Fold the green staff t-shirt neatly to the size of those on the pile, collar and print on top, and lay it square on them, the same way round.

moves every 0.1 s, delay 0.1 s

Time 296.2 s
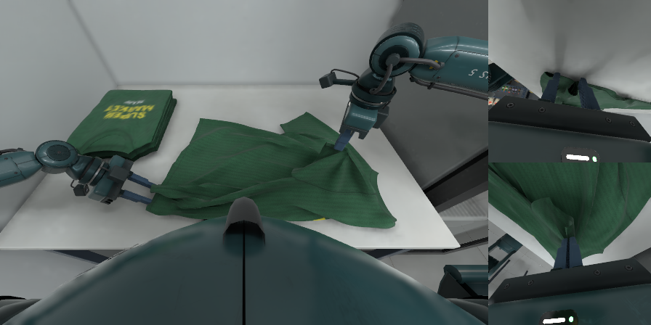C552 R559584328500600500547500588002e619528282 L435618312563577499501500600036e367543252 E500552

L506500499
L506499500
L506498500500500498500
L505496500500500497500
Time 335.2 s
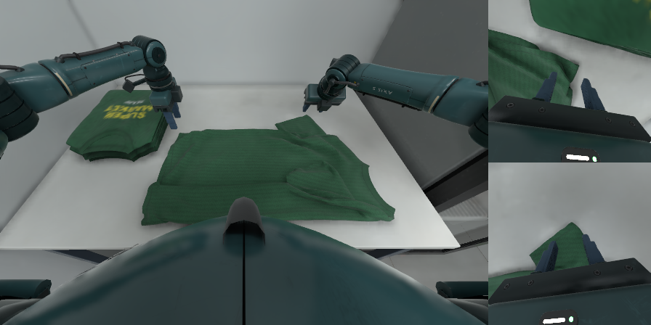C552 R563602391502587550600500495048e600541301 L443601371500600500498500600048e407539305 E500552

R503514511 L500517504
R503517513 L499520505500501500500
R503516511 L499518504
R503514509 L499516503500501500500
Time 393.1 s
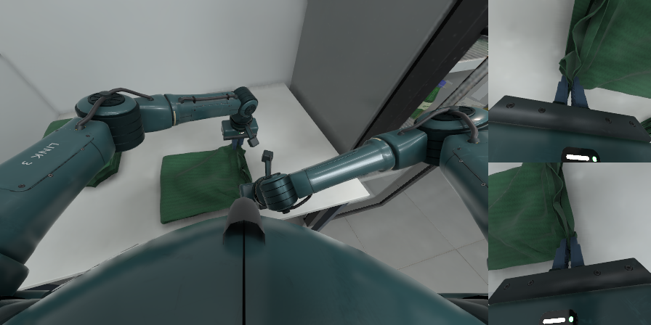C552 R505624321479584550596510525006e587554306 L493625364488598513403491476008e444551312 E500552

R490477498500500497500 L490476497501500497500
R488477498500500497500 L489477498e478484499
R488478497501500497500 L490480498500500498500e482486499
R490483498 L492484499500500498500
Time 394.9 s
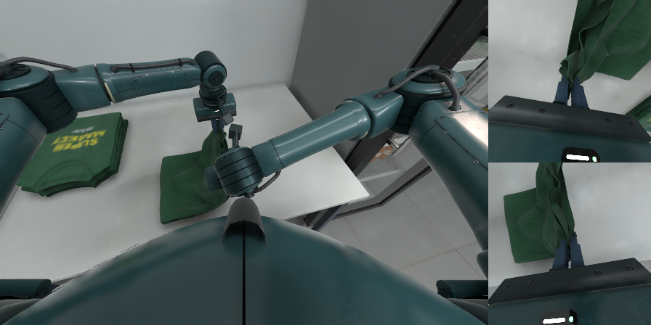C552 R490601317487585551597499525006e567541313 L479602362497599516403501475008e419539310 E500552

R484476497501500496500 L483476496501499497500
R485475497501500496500e479482501 L484475496501499497500e481486491
R485473497501499496500 L484473497501499496500
R486471497501498496500 L484471497501498495500
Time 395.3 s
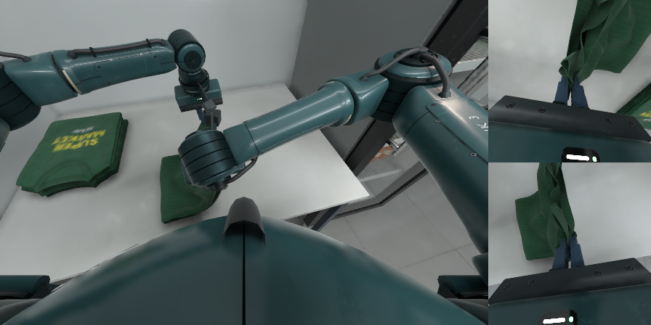C552 R483591316492585553597494525006e557535314 L471591360502599517403506475008e409534306 E500552

R486470497501498496500 L484471497501498495500
R486469498502498496500 L485469497501498496500
R486469498502498495500 L486469497501498496500
R487470498501498495500e482472492 L486469497501498496500
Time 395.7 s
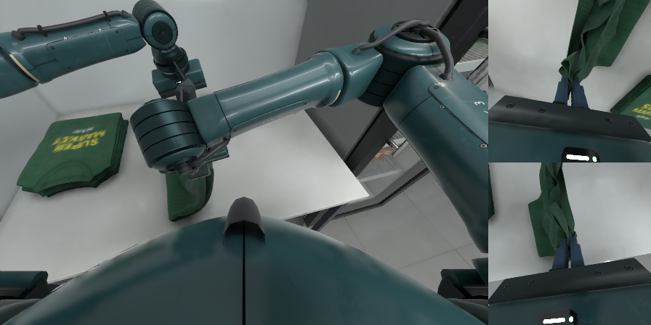C552 R476578315495584554595488528006e549527313 L464579359508598519405513472008e401530301 E500552

R489471498501498496500e486466490 L486471498501498496500e487489489
R491471499502498496500e488465488 L487472498501498496500
R493473500502499496500e490467488 L489473498502499495500
R495477500501498495500e493476490 L490477498502498495500
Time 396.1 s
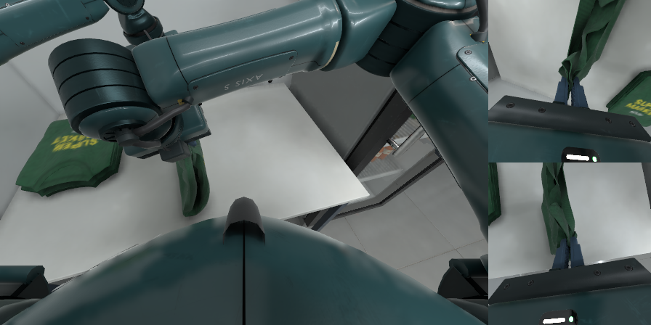C552 R472565314499583556593481530006e543513309 L459565358513597521407519470008e396525297 E500552

R498478502502495494500 L491478500503495495500
R501480504504492494500 L492481501503492494500
R504480506505490494500 L492480502504490493500
R505481508505489493500 L492481502505489493500
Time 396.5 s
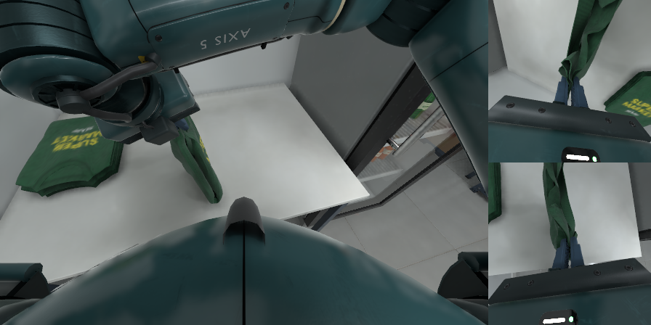C552 R470555315502581559589472536006e541505305 L455556357519595526411528465008e391523293 E500552

R507481511505489492500 L492481502505489493500
R508482513505490493500 L492482503505489492500
R509482515505490493500 L492482504505489492500
R510484516505489493500 L493483505505489493500
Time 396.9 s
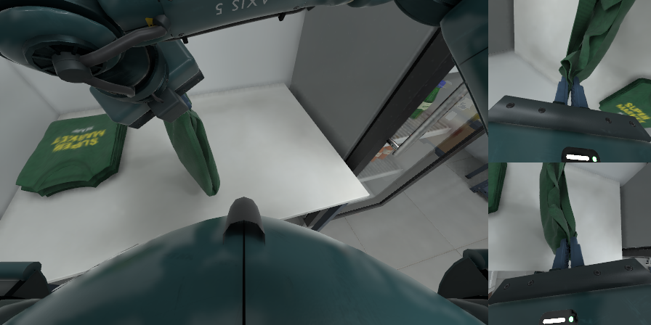C552 R473547319500576565579460547006e546500304 L451548359524590536421540453008e387523288 E500552

R511485517505489493500 L494485505505489493500
R511487517505489493500 L494487506505489493500
R510489518505489492500 L494489506505489492500
R510492518505489492500 L495491506505490493500
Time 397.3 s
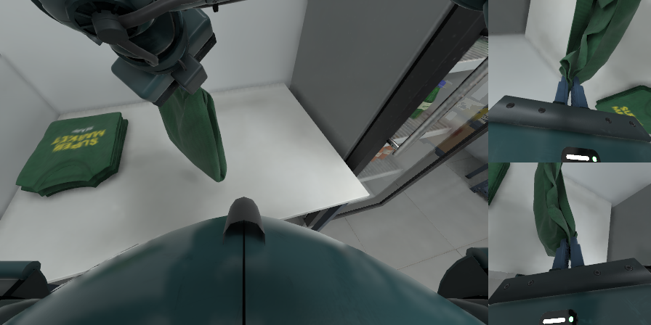C552 R478541327497571570566449555006e553497303 L448541361527584547435551444008e384523285 E500552

R509494518505489493500 L496494507505490494500e495498493
R508496518506490495500 L499496507506489494500
R507497519507490496500 L498497507507489495500
R506498520507489496500e519509504 L497499508507490496500
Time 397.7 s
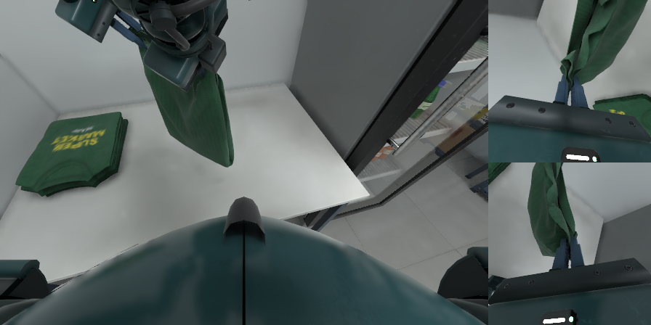C552 R482538335492566575551438560006e560497303 L447538364526577558449562440008e382522282 E500552

R506498521507489497500e519511504 L497499509507490497500
R506498522507490497500 L498499509507489497500
R506498523507490497500 L498498509507489497500
R506498524507490497500 L498498509507490496500
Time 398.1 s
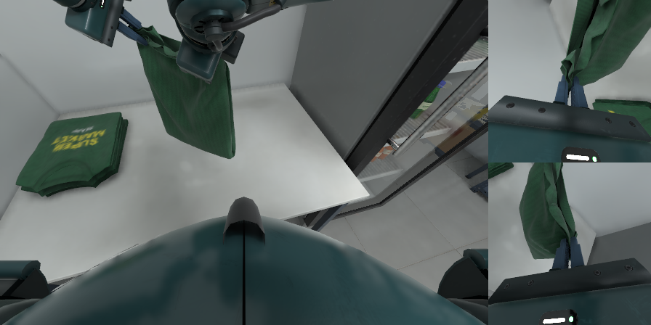C552 R484537344483559579538429560006e568501304 L445538367520570569462570440008e381524281 E500552

R506498526507489497500 L498498511507490497500
R505498527507489497500 L498498511507489497500
R504498527507489497500 L499498511507489497500
R505498528507490497500 L499499511507490497500
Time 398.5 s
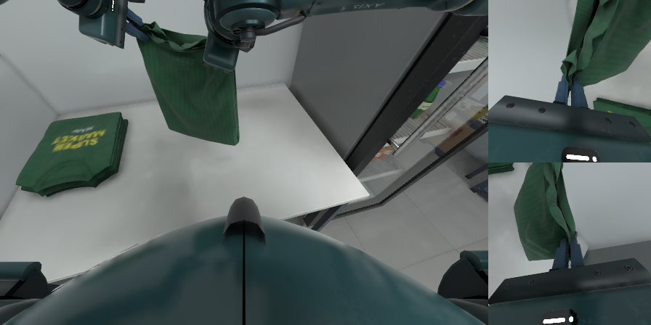C552 R486536355473551581525422557006e576505305 L445537372512561578475578442008e382524283 E500552

R505498529507490497500 L499499512507490497500
R504499529507490497500 L499498512507490497500
R504499526507490498500 L499498511507490497500
R504499523506491498500e508505499 L500498510506491497500
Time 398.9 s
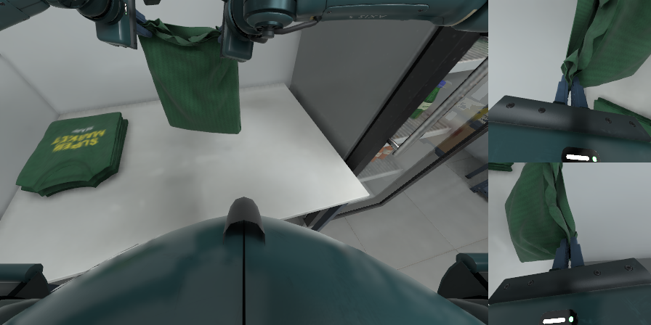C552 R488536367463544582513415552006e582509305 L444536377502553585487584448008e385525286 E500552

R503498518504494498500 L501499508504494498500
R502498512503496499500 L500499505503496499500
R500500506
L500500500501499500500
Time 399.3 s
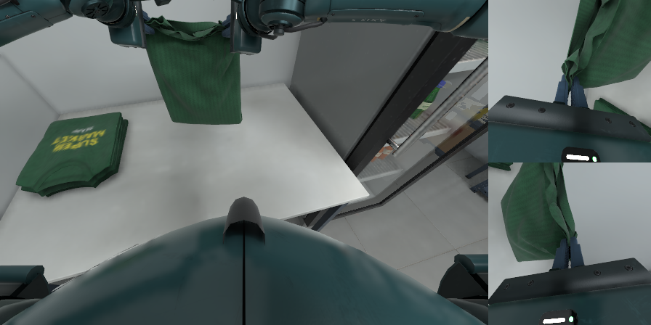C552 R490536375456540580505412547006e584511305 L444536380495547588494588453007e387526289 E500552

hold
L500500500
hold
hold
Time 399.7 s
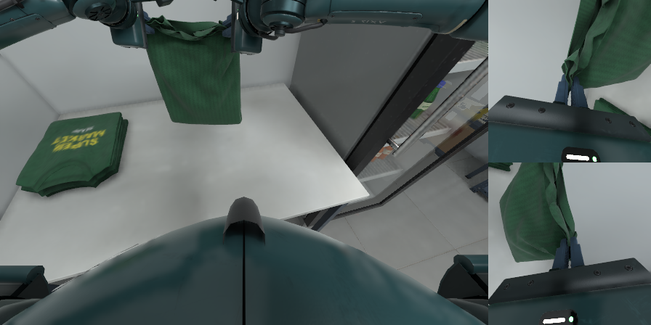C552 R490536376455540580505412547006e584512305 L444536381494546588495588453007e387526289 E500552

R500499500
hold
hold
hold
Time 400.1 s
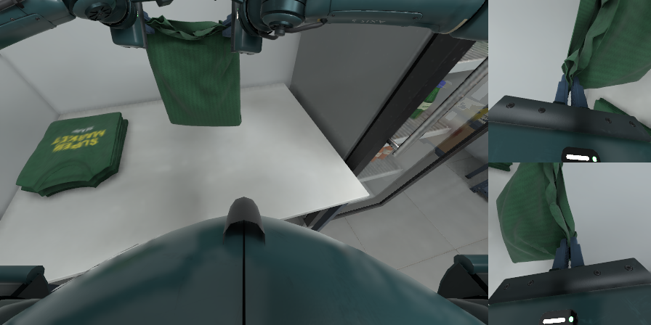C552 R490536376456540580506412547006e584511305 L444536381494546588495588453007e387526289 E500552

hold
hold
hold
R500500499
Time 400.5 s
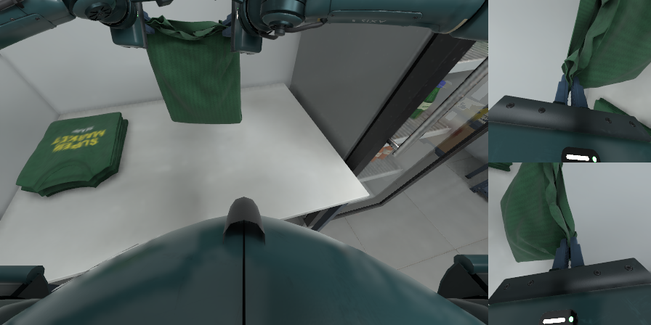C552 R490536376456540580506412547006e584511305 L444536381494546588495588453007e387526289 E500552

hold
hold
hold
hold
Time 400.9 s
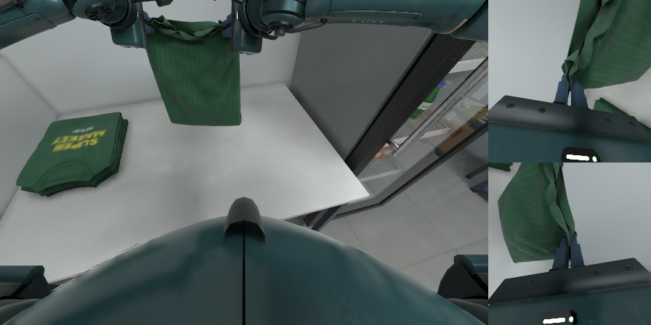C552 R490536376456540580506412547006e584511305 L444536381494546588495588453007e387526289 E500552

hold
Le501511503
L500499500e504525507
Le506530509
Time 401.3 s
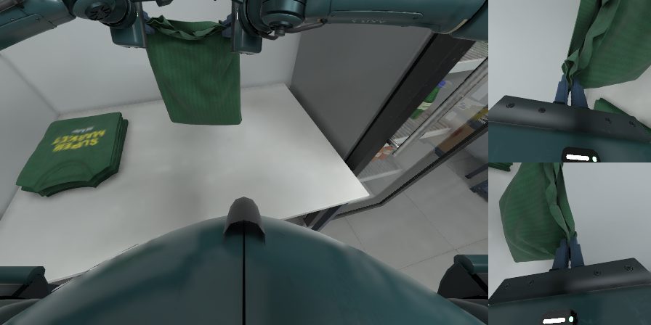C552 R490536376456540580506412547006e584512305 L444536381494546588495588453007e387528290 E500552

Re499500500 Le508530508
R500499500 L500499500e510530508
Le512531508
Le515532508
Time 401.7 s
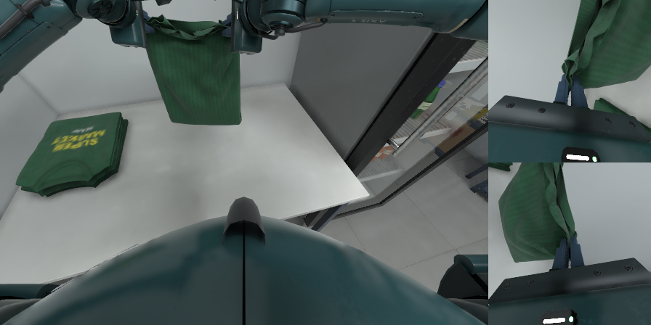C552 R490535376456540580506412547006e584511305 L444536381494547588495588453007e391541293 E500552

L500499501e518532508
Le521531508
L500499500501499501500e524530508
Le527531507
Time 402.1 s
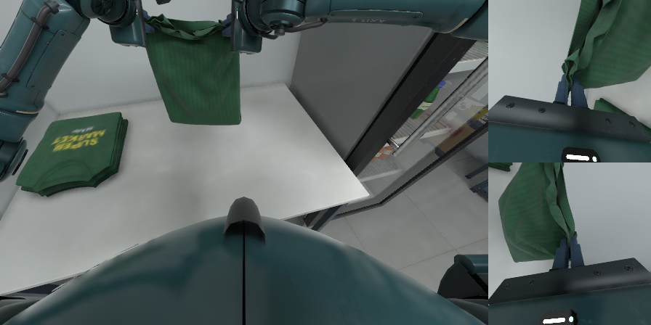C552 R489535376456540580506412547006e584511305 L444536381495547588495588453007e398554297 E500552

R500499500500500500490 Le531530507
Le533528506
L500499500e536525505
R500500500 Le539522504
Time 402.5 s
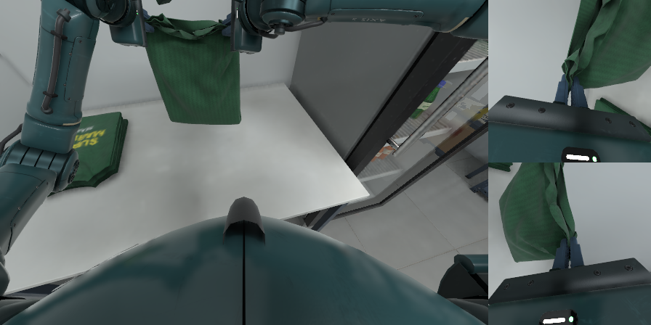C552 R489535376456540580506412547005e584511305 L444536381494547588495588453007e411567300 E500552

L500499500e541520503
Le542517502
L499500500e541513502
Le526507501
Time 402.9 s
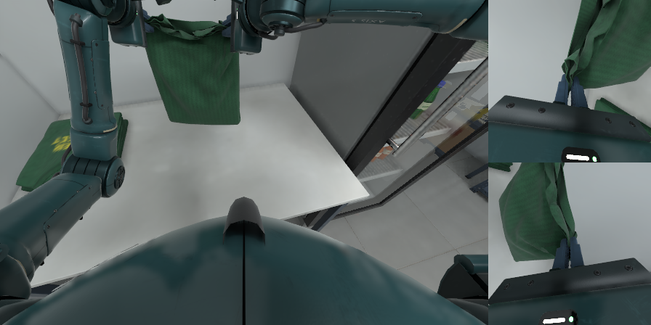C552 R489536376456540580506412547005e584511305 L444536381494547588495588453007e428576301 E500552

hold
hold
hold
hold
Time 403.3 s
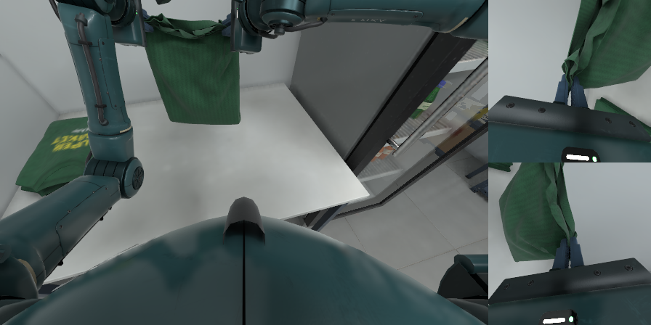C552 R489535376455540580506412547005e584511305 L444536381494547588495588453007e435577301 E500552

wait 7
B501502502
B502506506
B503511510
B505516515
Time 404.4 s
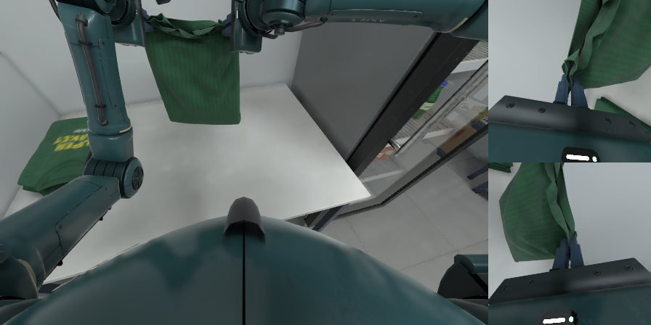C552 R489535376455540580506412547005e584511305 L444536381494547588494588453007e434577301 E500552

B506521520
B507525524
B508529527
B509531529
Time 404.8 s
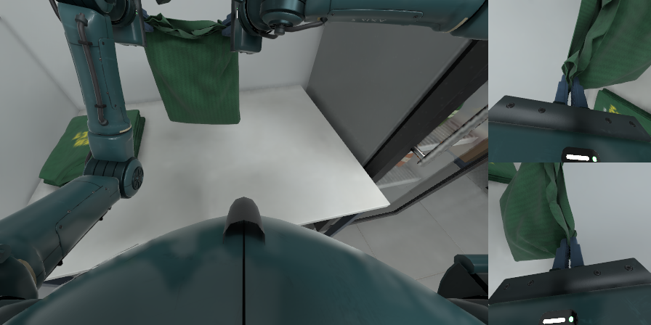C552 R489535376455540580506412547005e584511305 L444536381494547588495588453007e435577301 E500552

B510534532
B510536535
B510537536
B510537535
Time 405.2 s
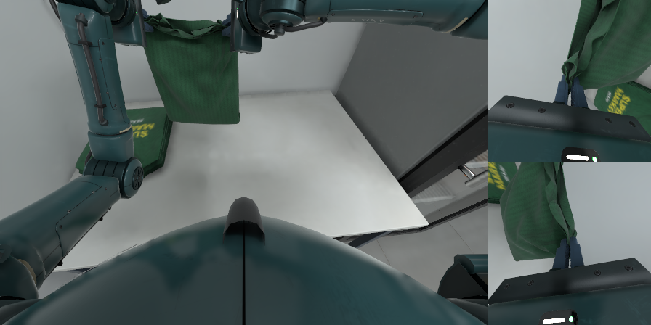C552 R489535376455540580506412547005e584511305 L444536381494547588495588453007e435577301 E500552

B511538535
B511537535
B510535534
B509533531
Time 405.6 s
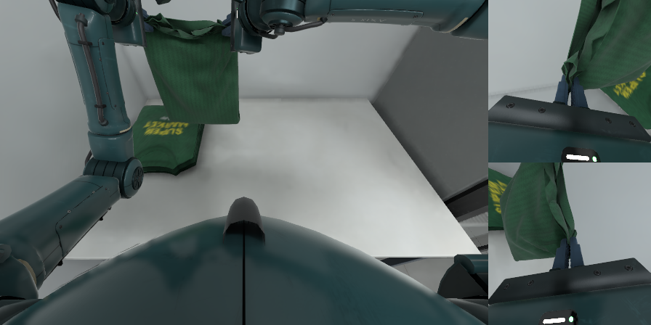C552 R489535376456540580506412547005e584511304 L444536381494547588495588453007e435577301 E500552

B508530529
B508527526
B507523522
B506519518
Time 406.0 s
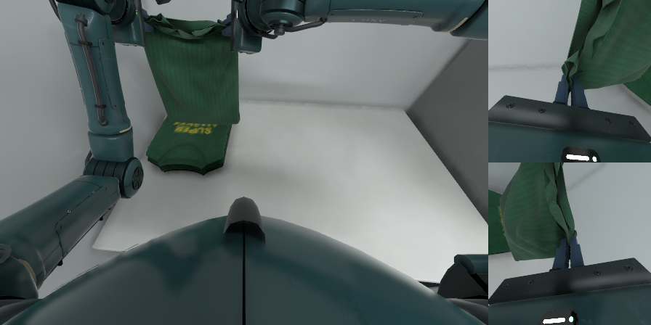C552 R489535376456540580506412547005e584511305 L444536381494547588495588453007e435577301 E500552

B504514513
B503509509
hold
hold
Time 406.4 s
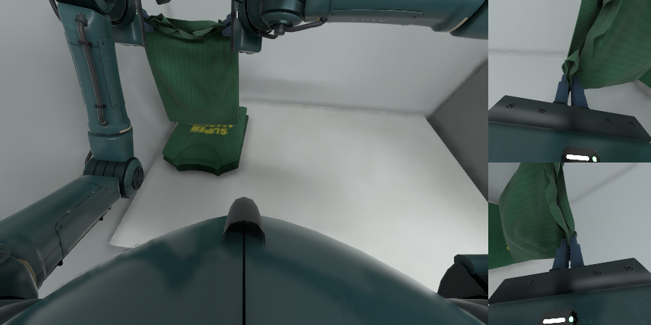C552 R490535376456540580506412547005e585511305 L444536381494547588495588453007e435577301 E500552

hold
hold
hold
hold
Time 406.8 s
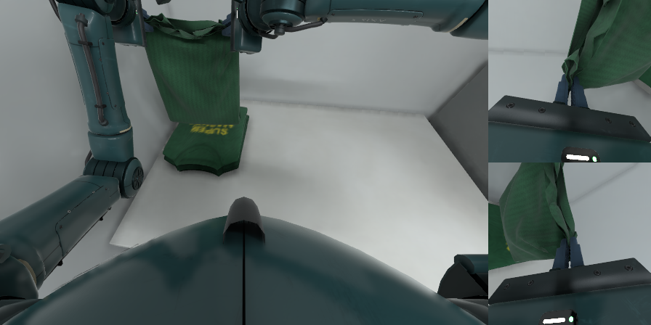C552 R489535376455540580506412547005e584511305 L444536381494547588495588453007e435577301 E500552

hold
hold
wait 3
R501501503 L501501504
R501502508 L501502508
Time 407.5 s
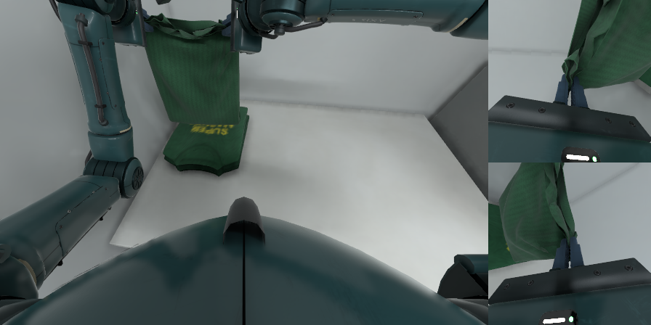C552 R489535376455540580506412547005e584511305 L444536381494547588495588453007e435577301 E500552

R502503513500501500500 L502503514500501500500
R502504516 L502503519
R502505520500501500500 L502504523500501500500
R503505523500502500500 L503505525500502500500
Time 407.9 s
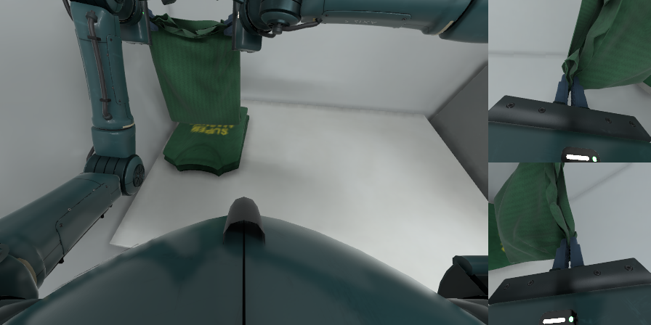C552 R490537382456540581506412547005e583513306 L445537388495547588494588453007e436576302 E500552

R504505524 L504505526
R504505524501502499500 L504505526501502499500
R504505524 L504505526
R503506523500502500500e489503504 L503505526500502500500
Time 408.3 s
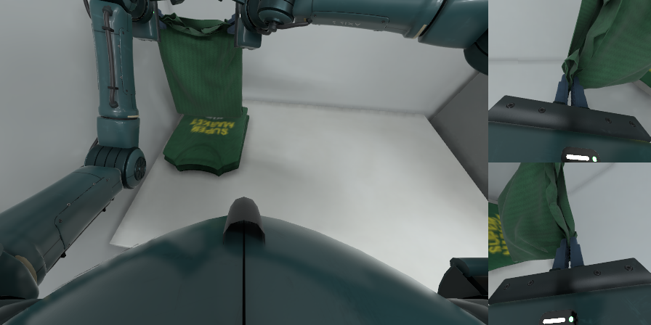C552 R492539392459540582507412546005e579515308 L447540399498547588493588453007e437572304 E500552

R503506523e488502504 L503505526
R503504524500502500500 L503504526501501500500
R504505524 L503505527501502500500
R503505523501501500500 L503505526
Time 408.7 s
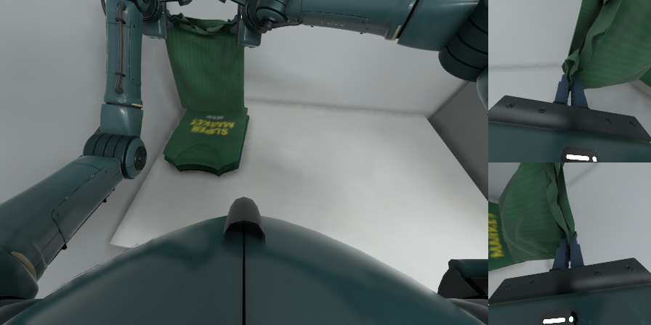C552 R493542403461540583509412547005e574517310 L448542411499547588492588453007e439567307 E500552

R504505524501502500500 L503504526500501500500
R504505524 L504504526500502499500
R503505523500502500500 L503504527
R503505523 L503505526501501500500
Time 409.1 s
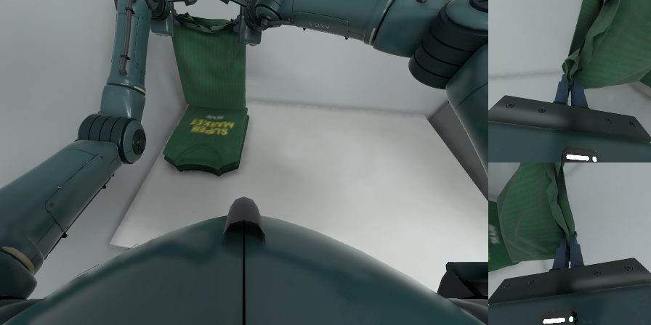C552 R495544413463540584510412546005e567520311 L450545422502547588491588453007e441559310 E500552

R503504521 L503504524501501500500
R503504518500501499500 L502503520
R502503514 L501501515500501500500
R501502510501501500500 L501501510
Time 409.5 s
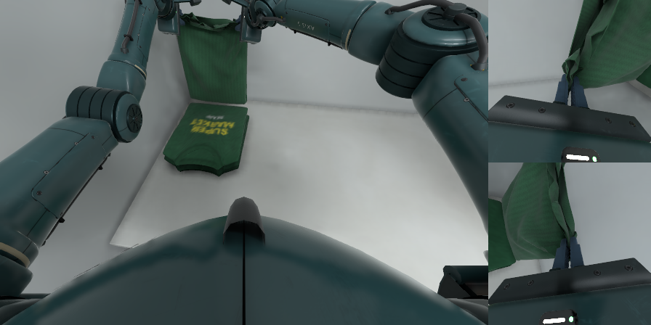C552 R496546422464540584510412546005e558524313 L451547432503547588490588454007e443548313 E500552

L501500505
hold
hold
hold
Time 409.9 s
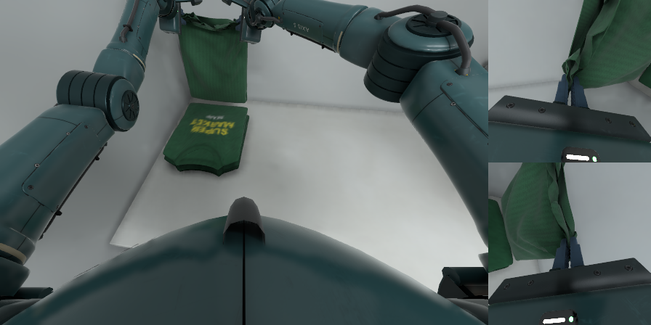C552 R496547424465539585511411545005e555526313 L452547434504547588489588454007e444542313 E500552

R500500500
hold
hold
hold
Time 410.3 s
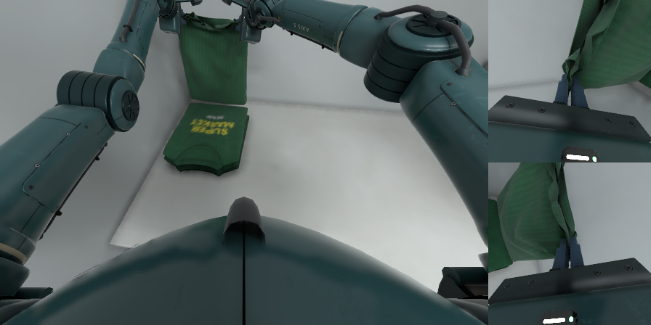C552 R496547424465539585511411545005e555526313 L452547434504547588489588454007e444542313 E500552

hold
hold
hold
hold
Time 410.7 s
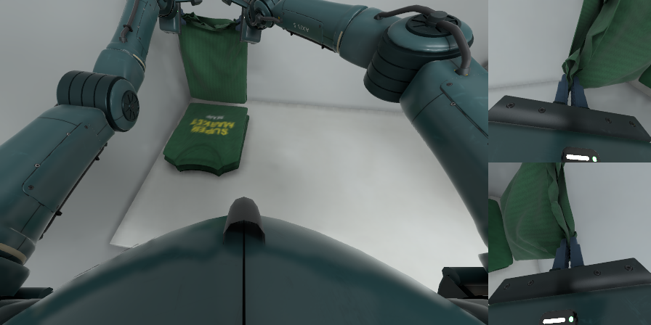C552 R496547424465539585510412545005e555526313 L452547434504547588489588454007e444542313 E500552

hold
L500500500
R500501499 L500501500
R501502499 L500502499
R501503498 L501503498
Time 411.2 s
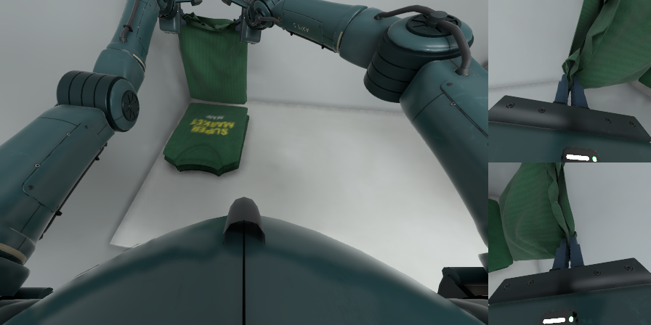C552 R496547424465539585510411545005e555526313 L452547434504547588489588454007e444542313 E500552

R501505496 L500505496
R501506495 L500505495
R500506495499500500500 L500507494
R499507494 L500507493
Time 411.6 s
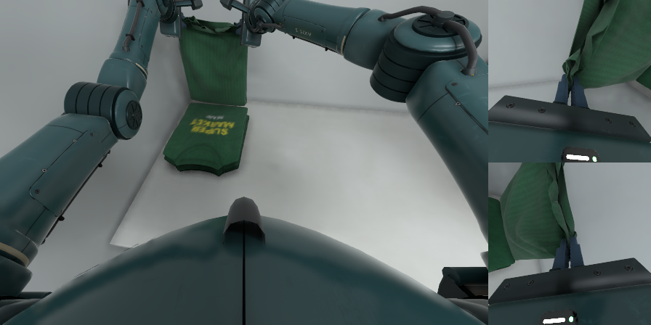C552 R496549422465539585510411545005e558526313 L452549432504547588489588454007e443547313 E500552

R499509492499500500500 L498509492
R499511490 L498511490499499500500
R498512488499499500500 L498513488498499500500
R498513487498499500500 L498513486e493522494
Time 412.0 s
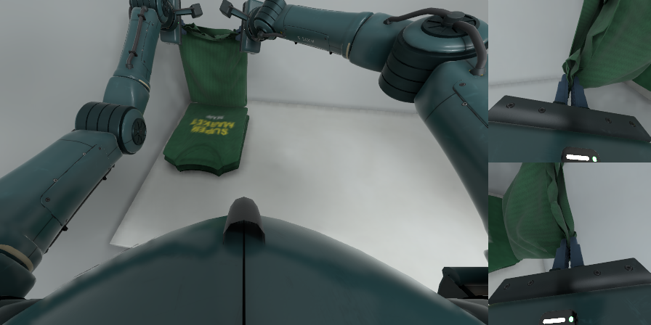C552 R496553419465540584511412546005e561526313 L451553429504547588490588453007e443555311 E500552

R498514486 L497514485499499500500
R497514486499499500500 L497514485499499500500
R498514486498499500500 L498514486498500501500
R498514486497499501500e508499499 L497514486497499501500
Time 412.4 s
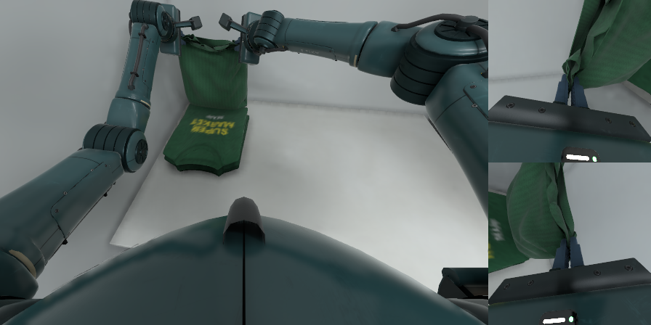C552 R495559413464542583510413548005e566528313 L450559422502549587490587451007e440565308 E500552

R497514486497499501500e507499499 L497515485496499500500
R497514486496499500500e507503499 L497515484496499500500
R498516485496499500500e507506500 L497515484497499501500
R498516485497499500500 L498516484497499501500
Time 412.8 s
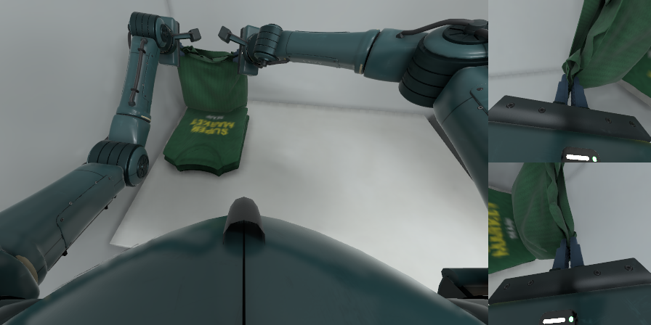C552 R493565407462545581510416552005e569528312 L449565416501553585490584447007e439572304 E500552

R497516485497499501500 L498516484497499500500
R497516484496499501500 L497516483496499500500
R497516483496499500500 L497516483496499501500
R497516483497499500500 L497516483497499501500
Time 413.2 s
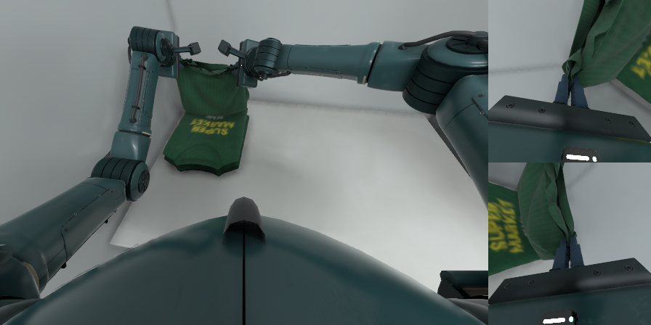C552 R492572400460549578511418557005e573531312 L448572409500557582490582443007e438579300 E500552

R497517483497499501500 L497517482497499501500
R497517483496499501500 L496517482496499500500
R497515484 L497516483
R498514486497500500500 L498514485497500500500
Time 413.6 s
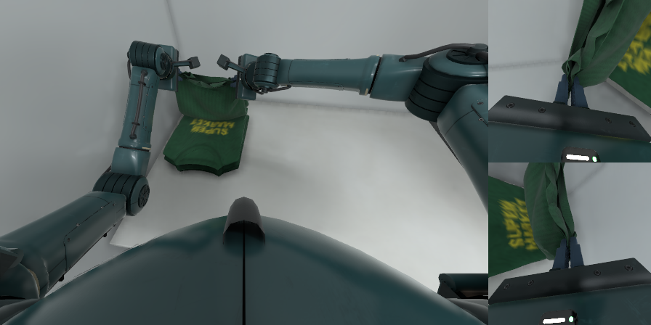C552 R491579393459552575511421561005e575534312 L446579401498561579490579439007e436586295 E500552

R499510490 L498511489
R499507493498499500500 L499506493499499501500
R499504496 L499504496
L500501499499500500500
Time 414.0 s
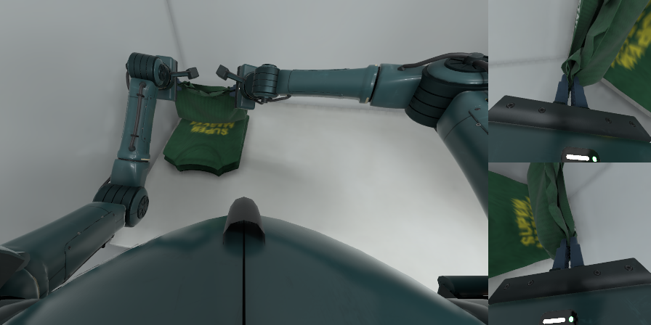C552 R490583388459554573510423563005e577537311 L445584396497563578490577437007e436590291 E500552

R500500500500500500500
R500500500
hold
hold
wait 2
